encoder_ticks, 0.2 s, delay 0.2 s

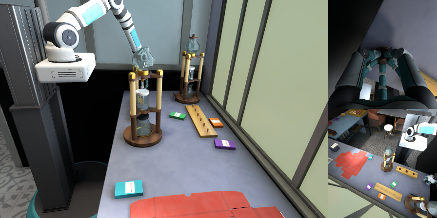R joints -45 54 96 0 30 158, 447 384 30, 0 0 -100, -41 -91 0, 24, tips 0 -20 146, 19 -6 147, 12 16 147, -11 16 146, -19 -6 146. Torso joints 732. Base. Camera 326 -981 531, 20 88 -43, 98 -20 4
1540,2663,3142,2052,2387,3849,24,0,-20,146,19,-6,147,12,16,147,-11,16,146,-19,-6,146,732,0,0,2048

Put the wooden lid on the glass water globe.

1540,2663,3142,2052,2387,3849,10,0,-12,147,12,-3,147,7,10,147,-7,10,147,-14,-5,146,732,0,0,2048
